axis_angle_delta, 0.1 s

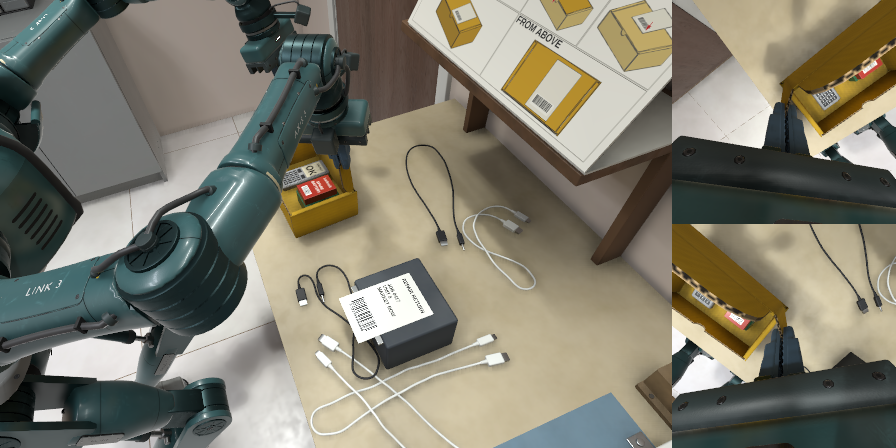R 573 -108 161, 21 16 -96, 78 -62 6, 2. L 574 127 161, 21 -17 -96, -78 -62 -6, 2. Base. Camera 371 -609 624, 22 62 -75, 91 -42 -8

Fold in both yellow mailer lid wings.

right position: -0.5 0.4 -0.1; rotation: 0.07 -0.15 -0.99 9.6; gripper: 0.0
left position: -0.6 -0.3 -0.1; rotation: -0.12 -0.11 0.99 9.1; gripper: 0.0
base: 0.0 0.0 0.0
